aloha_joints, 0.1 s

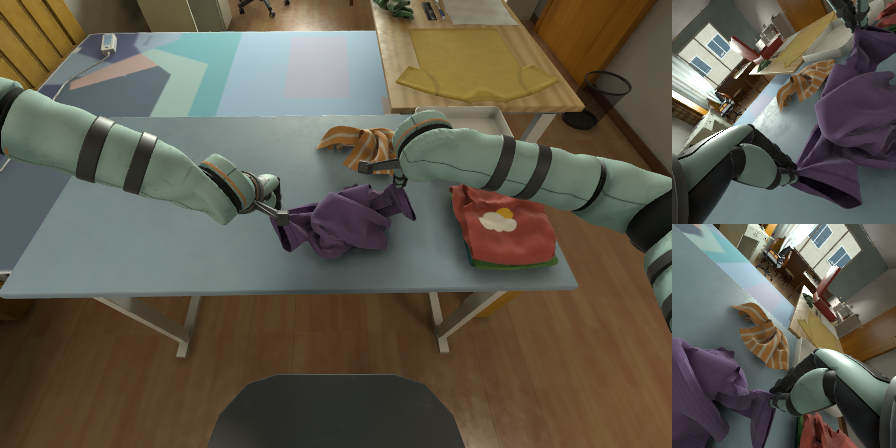R joints 66 46 -62 109 70 -107 117, 525 -124 922, 0 0 -100, 98 -18 1, 0, tips 12 32 105, 18 40 105, 3 37 105. L joints 101 54 -114 121 53 -61 124, 472 119 895, 0 -4 -100, -99 14 0, 0, tips 11 -33 105, 17 -43 106, 3 -43 106. Torso joints 257. Base. Head 0 50. Camera 127 0 1371, 55 0 -83, 0 -100 0
[1.756, 0.948, -1.983, 2.103, 0.921, -1.069, 2.165, 0.00, 0.011, -0.033, 0.105, 0.017, -0.043, 0.106, 0.003, -0.043, 0.106, 1.158, 0.802, -1.088, 1.900, 1.229, -1.868, 2.049, 0.00, 0.012, 0.032, 0.105, 0.018, 0.040, 0.105, 0.003, 0.037, 0.105, 0.257, 0.000, 0.000, 0.000, 0.001, 0.874]

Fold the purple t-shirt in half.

[1.847, 1.009, -2.020, 2.123, 0.980, -0.988, 2.021, 0.00, 0.014, -0.052, 0.098, 0.016, -0.031, 0.101, 0.004, -0.037, 0.103, 1.171, 0.859, -1.058, 1.950, 1.274, -1.852, 1.988, 0.00, 0.017, 0.064, 0.089, 0.015, 0.019, 0.094, 0.005, 0.028, 0.100, 0.257, 0.000, 0.000, 0.000, 0.003, 0.871]
